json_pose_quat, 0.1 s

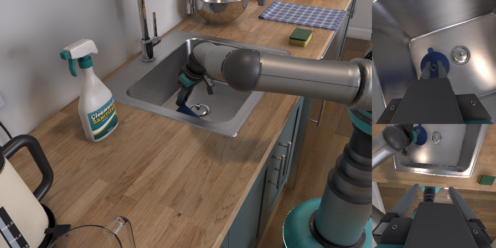R 350 -21 458, 1 -1 -100, 0 -100 1, 80. L 566 102 127, 42 -10 -90, -23 -97 0, 17. Camera 64 891 776, 41 -66 -63, -87 -49 -5
{"right": {"position": [0.350, -0.021, 0.458], "rotation": [0.004, 1.000, 0.000, 0.003], "gripper": 0.080}, "left": {"position": [0.566, 0.102, 0.127], "rotation": [0.027, 0.968, -0.113, 0.221], "gripper": 0.017}}

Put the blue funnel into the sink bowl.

{"left": {"position": [0.566, 0.102, 0.094], "rotation": [0.027, 0.968, -0.112, 0.221], "gripper": 0.013}}
